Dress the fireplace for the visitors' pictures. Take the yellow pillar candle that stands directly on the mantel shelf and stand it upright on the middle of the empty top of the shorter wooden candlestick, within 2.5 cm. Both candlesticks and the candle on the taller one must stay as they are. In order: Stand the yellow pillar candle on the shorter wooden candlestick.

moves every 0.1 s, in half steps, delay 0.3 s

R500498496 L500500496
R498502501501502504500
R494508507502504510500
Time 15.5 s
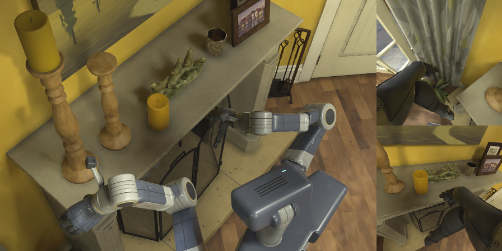C555 R529811466454588491483501598096t515488623i521606624m504606625r487607622l472604602e620801475 L435786382484588546581485556096t515512623i521394624m504394625r487393622l472396602e502800398

R488518515502508516500
R484524521504512522500
R480530527503514526500
R478532532505516530500
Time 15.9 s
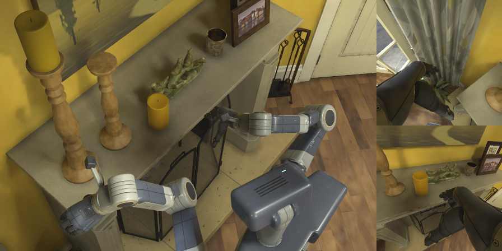C555 R528813468450586492485500599096t515488623i521606624m504606625r487607622l472604602e620803475 L435786382484588545581485556096t515512623i521394624m504394625r487393622l472396602e502800398

R476534532505518532500
R476536532504518535500e507570489
R474536533504518535500e502574489
R474536533506518534500e495580487
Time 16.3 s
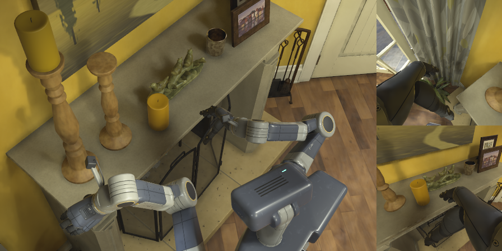C555 R523819475433574501496495600096t515488623i521606624m504606625r487607622l472604602e623815475 L435786382484588545581485556096t515512623i521394624m504394625r487393622l472396602e502800398

R473538531506518534500
R473538531504518533500
R474538533504518533500
R474538533506518534500e478590463
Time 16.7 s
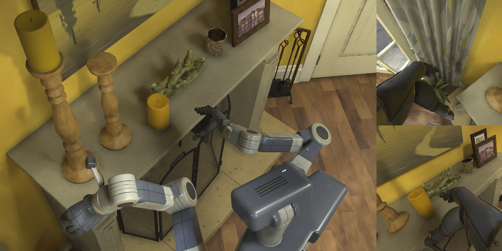C555 R516827484417554513511493599096t515488623i521606624m504606625r487607622l472604602e623831472 L435786382484588545581485556096t515512623i521394624m504394625r487393622l472396602e502800398

R472536534506518534500
R472536534505518532500
R474534529505516530500
R477530523503514526500
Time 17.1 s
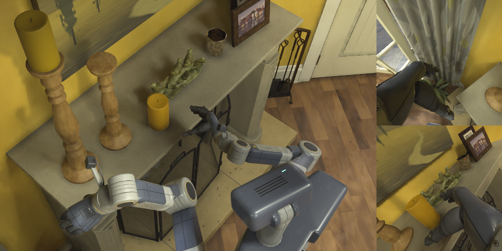C555 R510835492409532526525495597096t515488623i521606624m504606625r487607622l472604602e619851466 L435787382484588545581485556096t515512623i521394624m504394625r487393622l472396602e502800398

R483522519504510522500e466556453
R488516513504508516500e471548455
R495508508501506508500e477528472
R500502500501502504500
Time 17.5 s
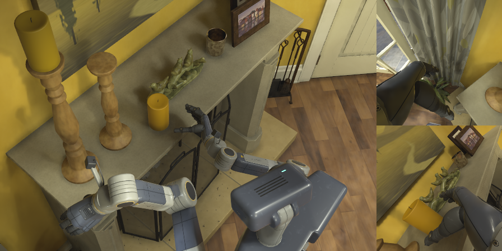C555 R504841499407511536536499593096t515488623i521606624m504606625r487607622l472604602e612867456 L435786382484588545581485556096t515512623i521394624m504394625r487393622l472396602e502800398

hold
hold
R501498497
hold
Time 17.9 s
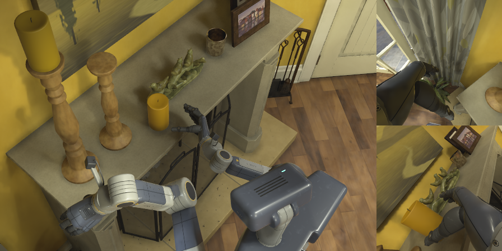C555 R502843501408505539539500592096t515488623i521606624m504606625r487607622l472604602e608874449 L435786382484588545581485556096t515512623i521394624m504394625r487393622l472396602e502800398

hold
R500496496
R502496493
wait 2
R499500498
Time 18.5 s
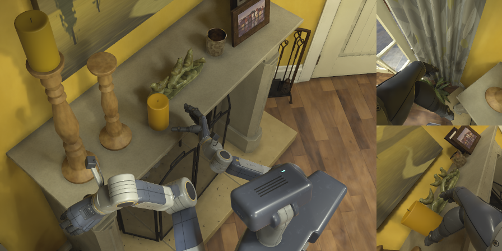C555 R502842501408505539539500592096t515488623i521606624m504606625r487607622l472604602e608874449 L435787382484588545581485556096t515512623i521394624m504394625r487393622l472396602e502800398

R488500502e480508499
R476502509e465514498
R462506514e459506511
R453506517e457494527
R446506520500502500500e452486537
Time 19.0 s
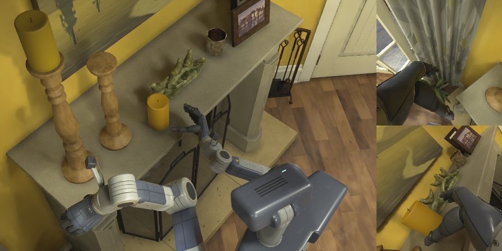C555 R502843501408505539539500592096t515488623i521606624m504606625r487607622l472604602e606875448 L435786382484588545581485556096t515512623i521394624m504394625r487393622l472396602e502800398

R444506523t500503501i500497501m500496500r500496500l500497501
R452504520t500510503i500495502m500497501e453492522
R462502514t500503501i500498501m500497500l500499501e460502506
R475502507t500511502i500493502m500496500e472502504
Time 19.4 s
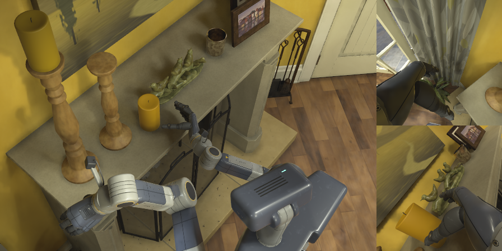C555 R491844506408505539539500592096t515488623i521606624m504606625r487607622l472604602e597875453 L435786382484588545581485556096t515512623i521394624m504394625r487393622l472396602e502800398

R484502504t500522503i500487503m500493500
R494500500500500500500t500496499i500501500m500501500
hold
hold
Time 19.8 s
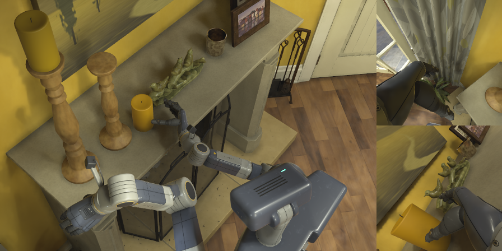C555 R482846510408505539540500592091t515495625i521601626m504602626r488603622l472602603e589874456 L435787382484588545581485556096t515512623i521394624m504394625r487393622l472396602e502800398

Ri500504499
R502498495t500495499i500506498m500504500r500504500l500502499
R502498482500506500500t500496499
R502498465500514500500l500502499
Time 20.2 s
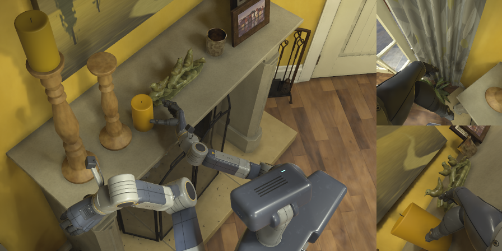C555 R481846510408505539539500592093t515493625i521600626m504602626r488603622l472602603e588874456 L435786382484588545581485556096t515512623i521394624m504394625r487393622l472396602e502800398

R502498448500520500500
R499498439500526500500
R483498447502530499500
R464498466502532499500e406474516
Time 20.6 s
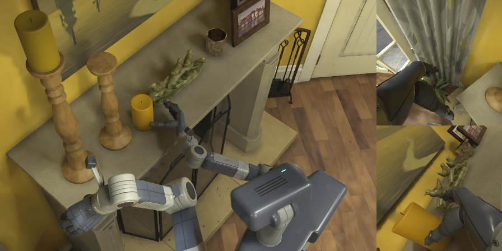C555 R482846507410506544544500590096t515489623i521604625m504606626r487607622l472604602e586875455 L435786382484588545581485556096t515512623i521394624m504394625r487393622l472396602e502800398

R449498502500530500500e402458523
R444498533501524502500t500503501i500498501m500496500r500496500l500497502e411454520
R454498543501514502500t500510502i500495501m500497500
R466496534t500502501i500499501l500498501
